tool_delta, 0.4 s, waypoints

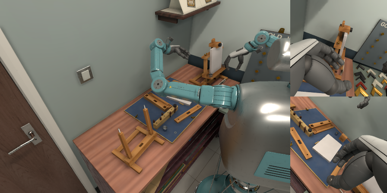R 518 581 937, -3 99 -16, -87 5 48, 30, tips 15 25 124, 24 70 126, 7 70 125. L 244 521 1018, 79 49 -36, -34 -12 -93, 37, tips 15 -21 124, 24 -73 126, 7 -73 126. Base. Camera 1696, -4 64 77, 100 6 0

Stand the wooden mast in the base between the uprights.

R500500500t500500500i500500500m500500500 L415421591508464504500t500500500i500500500m500500500 B500500500
